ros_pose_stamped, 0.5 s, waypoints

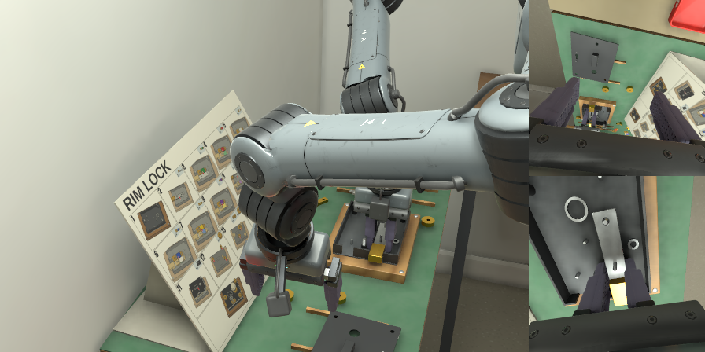R 262 12 41, 0 -1 -100, -100 1 0, 24. L 321 378 207, 1 -38 -93, 100 1 1, 94. Base. Camera 124 1078 826, 27 -81 -52, -95 -31 -2
right_pose: {position: {x: 0.2623, y: 0.0117, z: 0.0415}, orientation: {x: 0.705, y: -0.709, z: 0.003, w: 0.005}}
right_gripper: {position: 0.0237}
left_pose: {position: {x: 0.3210, y: 0.3779, z: 0.2074}, orientation: {x: 0.693, y: 0.695, z: -0.132, w: 0.141}}
left_gripper: {position: 0.0940}
base: {forward: 0.0000, left: 0.0000, turn_left: 0.000}

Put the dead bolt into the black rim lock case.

right_pose: {position: {x: 0.2623, y: 0.0120, z: 0.0348}, orientation: {x: 0.705, y: -0.709, z: 0.002, w: 0.005}}
right_gripper: {position: 0.0387}
base: {forward: -0.0001, left: 0.0001, turn_left: 0.000}
